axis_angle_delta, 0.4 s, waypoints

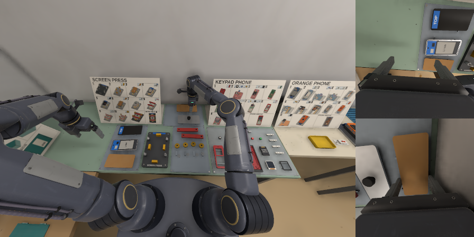R 666 -70 18, 0 0 -100, 100 1 0, 70. L 335 456 143, 0 0 -100, 0 -100 0, 110. Base. Camera 49 4 664, 62 2 -79, 3 -100 0

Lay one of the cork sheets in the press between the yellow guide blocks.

right position: -0.2 0.2 2.3; rotation: 0.32 0.23 0.92 0.6; gripper: 6.1
left position: 0.0 0.0 0.0; rotation: 0.53 -0.84 -0.05 0.1
base: 0.0 0.0 0.0
